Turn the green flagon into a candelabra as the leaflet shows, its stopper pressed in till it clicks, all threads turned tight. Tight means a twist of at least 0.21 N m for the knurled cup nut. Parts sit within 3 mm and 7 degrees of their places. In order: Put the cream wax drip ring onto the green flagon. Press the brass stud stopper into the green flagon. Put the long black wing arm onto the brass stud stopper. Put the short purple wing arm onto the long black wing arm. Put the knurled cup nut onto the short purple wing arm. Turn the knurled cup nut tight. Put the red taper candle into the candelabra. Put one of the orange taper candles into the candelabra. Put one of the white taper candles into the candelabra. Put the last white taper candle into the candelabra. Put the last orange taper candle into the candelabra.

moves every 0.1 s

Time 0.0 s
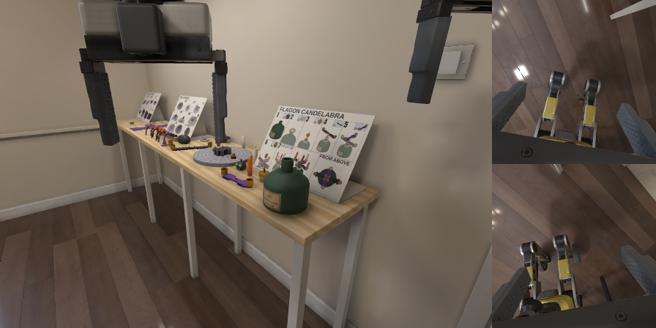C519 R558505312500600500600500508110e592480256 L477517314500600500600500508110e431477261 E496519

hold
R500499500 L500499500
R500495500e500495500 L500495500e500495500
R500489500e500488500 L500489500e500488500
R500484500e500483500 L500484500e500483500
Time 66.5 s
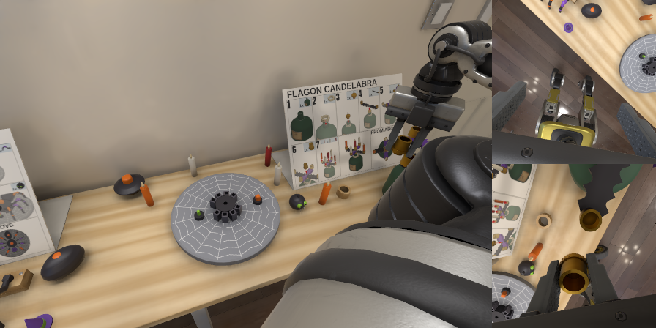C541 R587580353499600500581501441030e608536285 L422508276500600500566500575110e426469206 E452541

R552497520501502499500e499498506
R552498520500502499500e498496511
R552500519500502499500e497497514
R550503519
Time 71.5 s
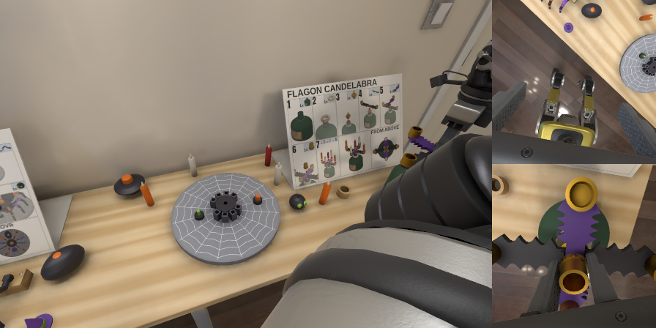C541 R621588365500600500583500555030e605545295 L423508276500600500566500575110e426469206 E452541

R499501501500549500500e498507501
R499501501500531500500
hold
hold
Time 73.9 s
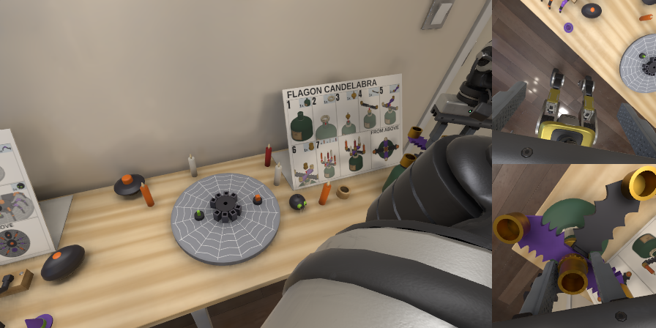C541 R620589365500600500403500522040e606539295 L422508276500600500566500575110e426469206 E452541

R500500500500445500500
R500500500500446500500
R500500500500446500500e500498499
R500500500501446500500
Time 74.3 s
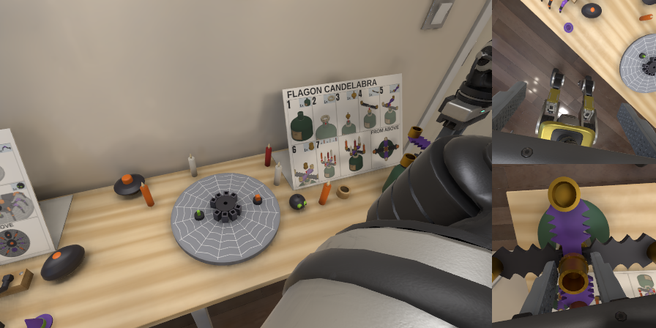C541 R620589365500600500417500444040e606539295 L423508276500600500566500575110e426469206 E452541

R500500500501446500500
R500500500500445500500e500499499
R500500500500445500500
R500500500500446500500
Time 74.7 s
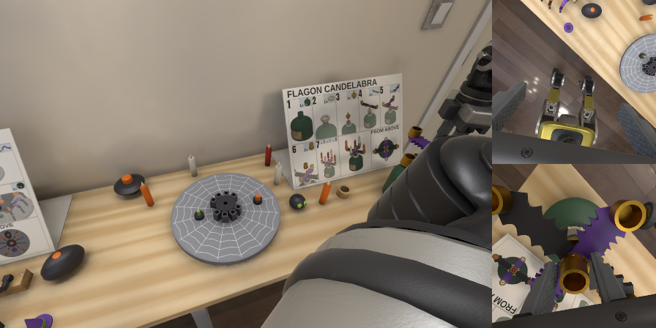C541 R620589365500600500486500401040e606537294 L422508276500600500566500575110e426469206 E452541

R501500500500446500500e500498500
R500500500500446500500
R500500500500446500500e500499501
R500500500500445500500
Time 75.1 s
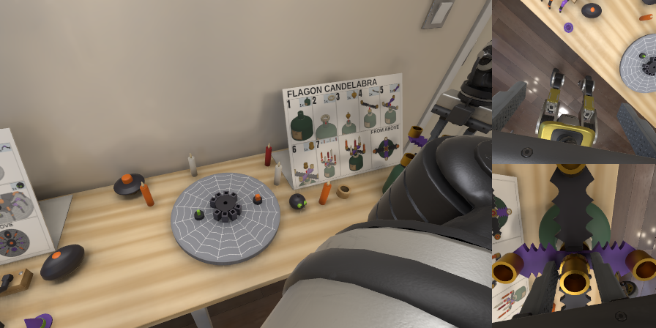C541 R621589365500600500563500422040e606536294 L423508276500600500567500575110e426469206 E452541

R500500500500445500500e500499501
R500500500500458500500
R500500500500480500500
hold
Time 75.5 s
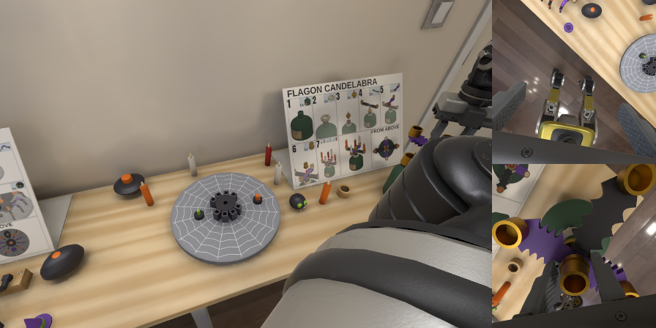C541 R621588365500600500592500461040e606535294 L422508276500600500566500575110e426469206 E452541

R500500500
R500500500500500500480
hold
hold
hold
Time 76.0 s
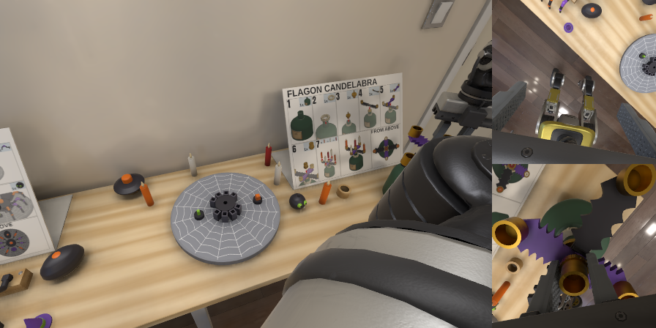C541 R621588365500600500592500461030e606535294 L422508276500600500566500575110e426469206 E452541

R500500500500504500500
R500500500500523500500
R500500500500544500500e500502501
R500500500500553500500
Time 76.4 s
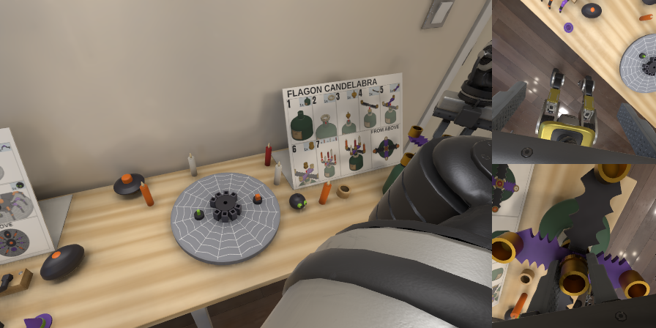C541 R621588365500600500574500432030e606536294 L423508276500600500566500575110e426469206 E452541

R499500500500555500500e500503501
R499500501500555500500
R499500501500554500500e499505501
R499500501500554500500
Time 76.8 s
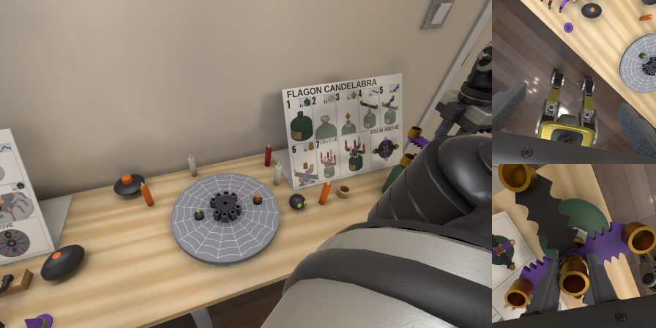C541 R621589365500600500500500400030e606538294 L422508276500600500566500575110e426469206 E452541

R499500501500555500500
R499500501500555500500e500502501
R499499501500555500500
R499499501500554500500e499505500
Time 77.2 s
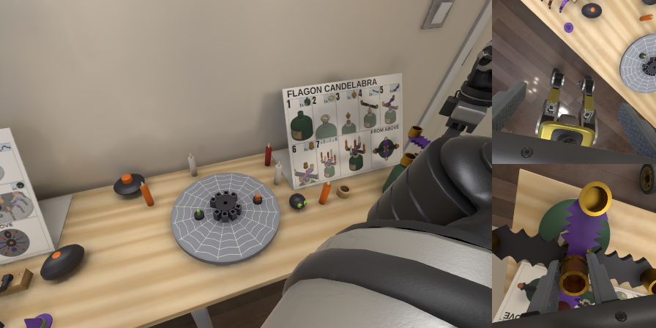C541 R621588365500600500426500433030e606537294 L422508276500600500566500575110e426469206 E452541

R499499502500554501500
R499499502500555501500
R500499502500555500500e499503500
R500499502500555500500
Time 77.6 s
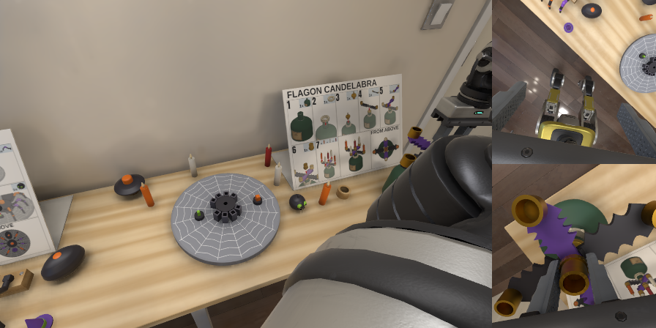C541 R621589365500600500400500508030e606539295 L422508276500600500566500575110e426469206 E452541

R500499502501555500500
R500499502501554500500e500503500
R500499502500554500500
R500499502500555500500e499504502
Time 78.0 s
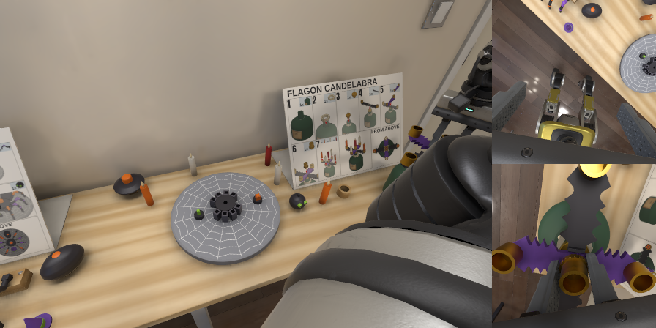C541 R621588365500600500439500579030e606540295 L422507276500600500566500575110e426469206 E452541

R500499502500555499500
R500499501500555499500e499505502
R500499501500555500500
R500499501500555500500e498506502
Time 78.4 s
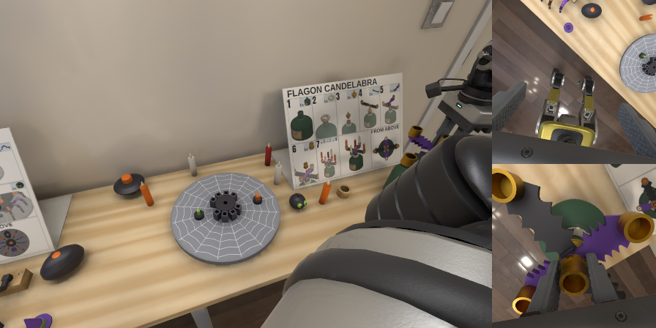C541 R620589365500600500517500599030e605542295 L423508276500600500566500575110e426469206 E452541

R500499501500554500500
R500499501500554500500
R500499501500555500500e499505502
R500499501500555500500
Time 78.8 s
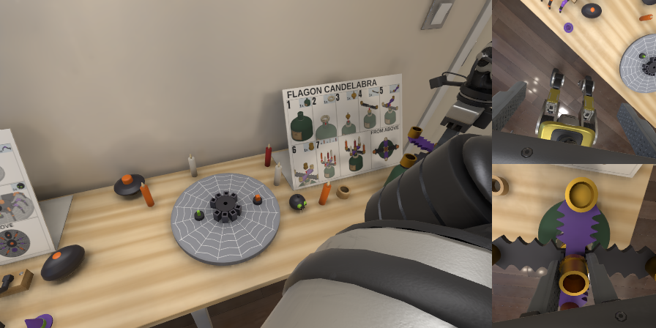C541 R621589365500600500584500554030e605544295 L422508276500600500566500575110e426469206 E452541

R500499501500551500500e498506502
R500499501500532500500
hold
R500499501500502500500
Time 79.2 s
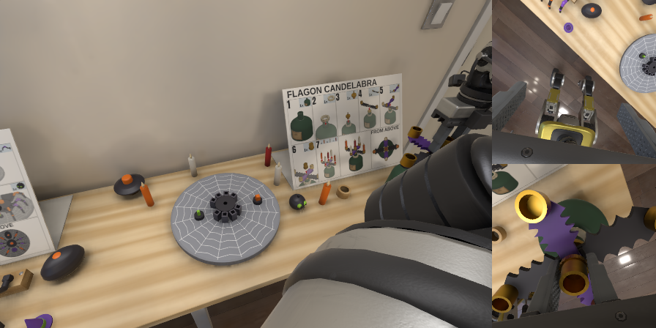C541 R621589365500600500600500508030e604546296 L422508276500600500566500575110e426469206 E452541

hold
hold
R500499501500499500510
hold
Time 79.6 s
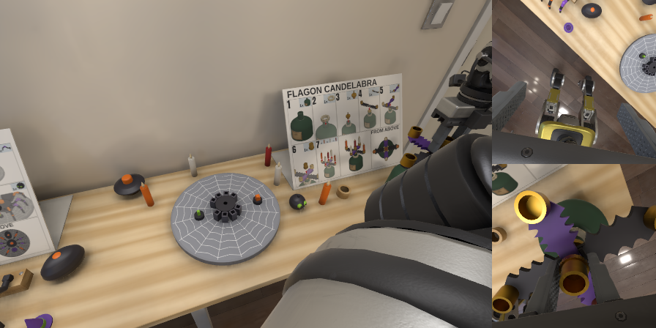C541 R621589365500600500600500508040e604546296 L422508276500600500566500575110e426469206 E452541

hold
R500500499
R500500499500496500500
R500500500500477500500
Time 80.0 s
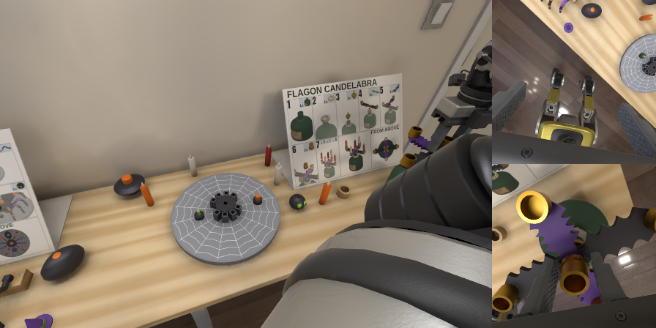C541 R621589365500600500599500510040e604546296 L422508276500600500566500575110e426469206 E452541

R500500500500457500500e501496499
R500500500500447500500
R500500500500445500500e501496499
R500500500500445500500
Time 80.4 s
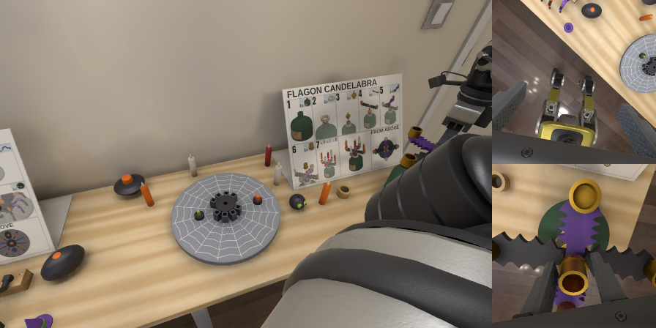C541 R621589365500600500567500574040e605544295 L422508276500600500566500575110e426469206 E452541

R500500500500445500500
R500500500500445500500e501496500
R500500500500446500500
R500500500501446500500e501498499
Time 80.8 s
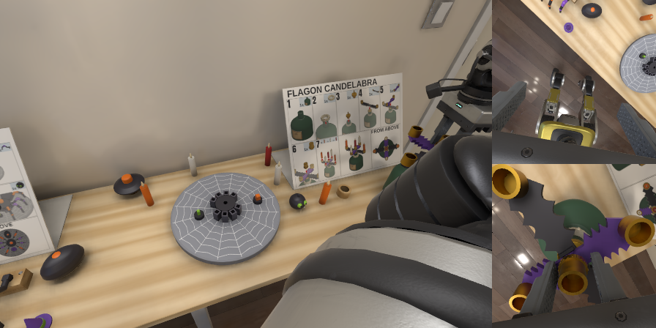C541 R621588365500600500491500600040e605541295 L422508276500600500566500575110e426469206 E452541

R500500500501445500500
R500500500500445500500e500498498
R500500500500445500500
R500500500500445500500
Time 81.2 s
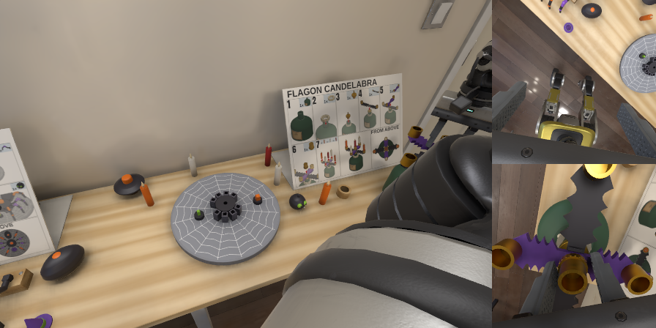C541 R621589365500600500420500560040e606540295 L422508276500600500566500575110e426469206 E452541

R500500500500446500500e500498500
R500500500500446500500
R500500500500445500500e500499498
R500500500500445500500
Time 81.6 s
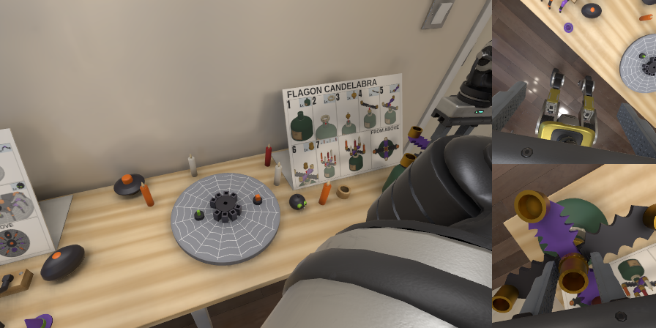C541 R621589365500600500402500482040e606539295 L422508276500600500566500575110e426469206 E452541

R500499500501445500500
R500500500501445500500e501497499
R501500500500446500500
R500500500500446500500e500500501
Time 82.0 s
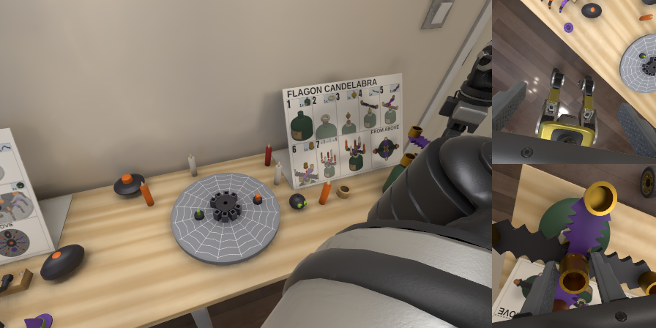C541 R621589365500600500447500415040e606537294 L422508276500600500566500575110e426469206 E452541

R500500500500445500500
R500500500500445500500e500498500
R500500500500445500500
R500500500500445500500e500499501
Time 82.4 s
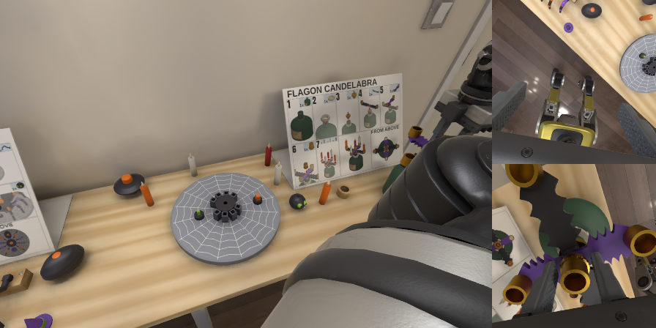C541 R621588365500600500527500404040e606536294 L422508276500600500566500575110e426469206 E452541

R500500500500446500500
R500500500500446500500e500499501
R500500500500449500500
R500501500500468500500
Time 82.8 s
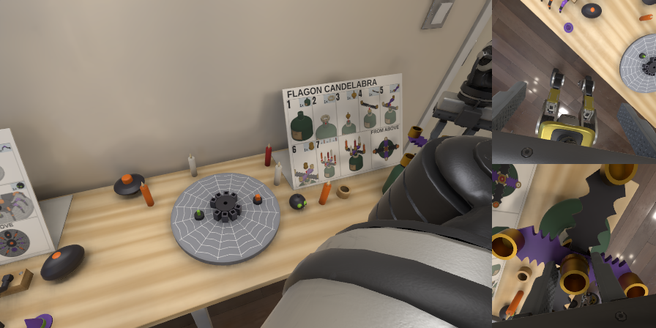C541 R621589365500600500588500452040e606536294 L422508276500600500566500575110e426469206 E452541

R500501500500489500500
hold
R500500500500500500500
R500500500500500500480
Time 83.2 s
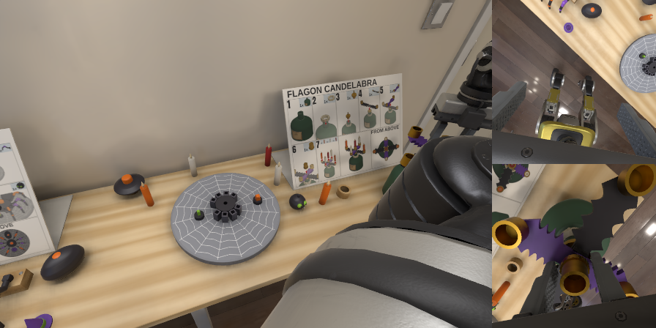C541 R621589365500600500592500461040e606535294 L422508276500600500566500575110e426469206 E452541

hold
hold
hold
R500500500500504500500
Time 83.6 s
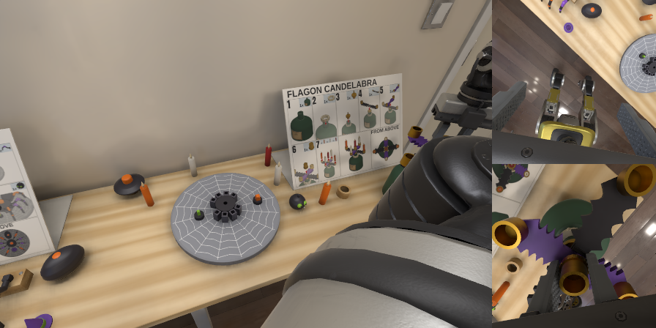C541 R621589365500600500592500461030e606535294 L422508276500600500566500575110e426469206 E452541

R500500500500523500500e500503501
R499500500500544500500
R499500500500553500500e500503500
R499500500500554500500
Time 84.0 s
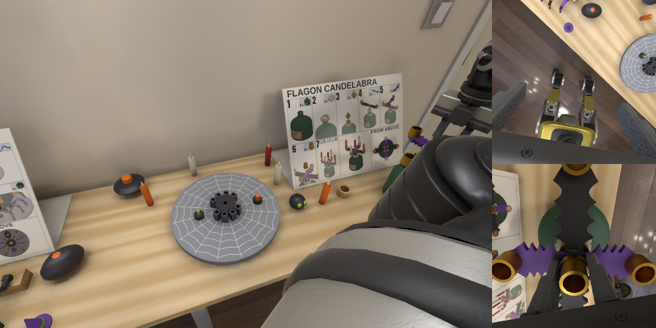C541 R621589365500600500550500413030e606536294 L422508276500600500566500575110e426469206 E452541

R499500501500554500500e499504500
R499500501500555500500
R499500501500555500500
R499500501500554500500e500502501
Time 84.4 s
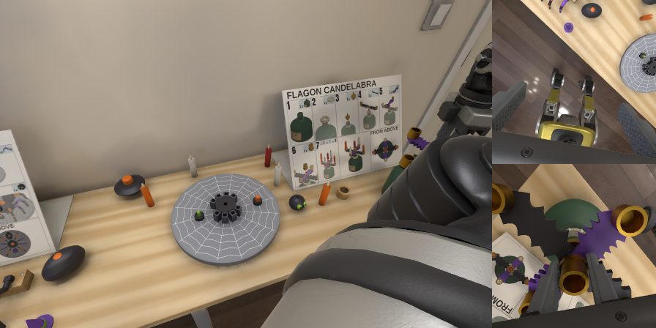C541 R621590365500600500470500405030e606538294 L422509276500600500566500575110e426469206 E452541

R499500501500554500500
R499500501500555500500e500503501
R499500501500555500500
R499500501500555500500e499505501
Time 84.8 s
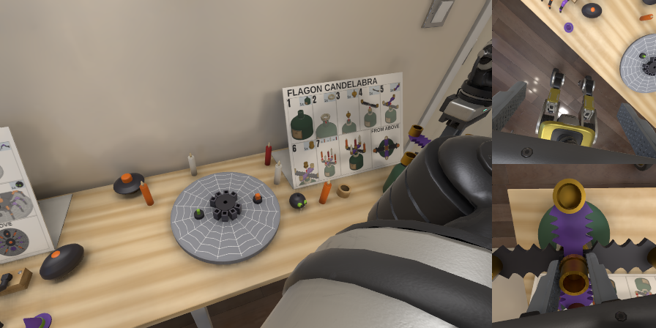C541 R621588365500600500409500457030e606537294 L422507276500600500566500575110e426469206 E452541

R499500502500555500500
R500500502501554500500
R500500502501554500500e500503501
R500500502500555500500
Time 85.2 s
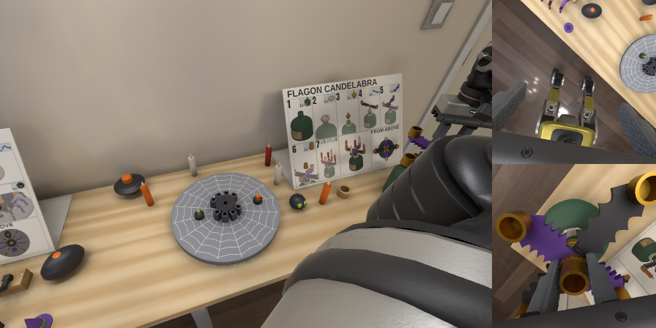C541 R621589365500600500407500538030e606539295 L422508276500600500566500575110e426468206 E452541

R500500502500555500500e499504502
R500499502501555500500
R500499502501555500500e499506500
R500499501500555500500
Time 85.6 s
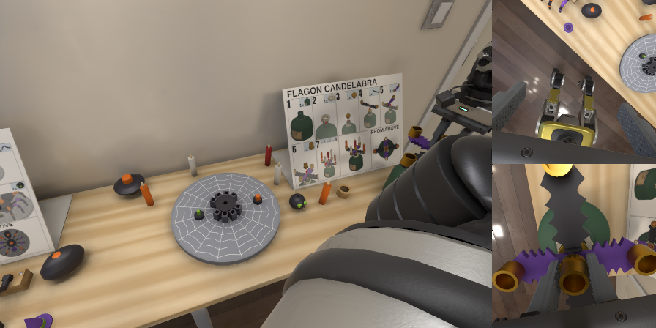C541 R621589365500600500465500594030e606541295 L423508276500600500566500575110e426469206 E452541

R500499501500555500500e499504501
R500499501500554500500
R500499501500554500500e499505502
R500499501500555500500
